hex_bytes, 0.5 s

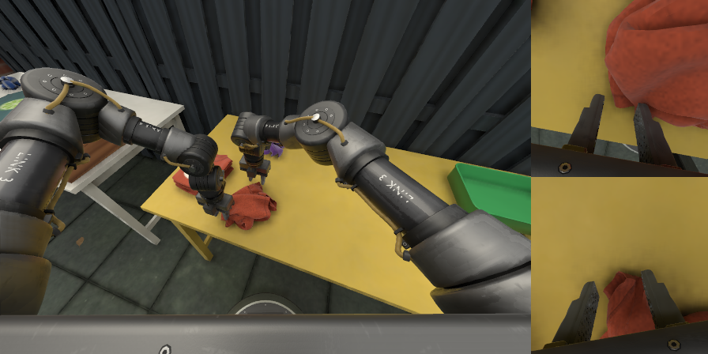R -36 581 477, 3 100 9, 94 0 -34, 45. L -161 580 312, 0 100 0, 94 0 -34, 32. Base. Camera 1416, 0 76 65, 100 0 0

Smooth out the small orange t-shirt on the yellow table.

7F07FF89B7FB7F380096380480789B800800800B4F800800800
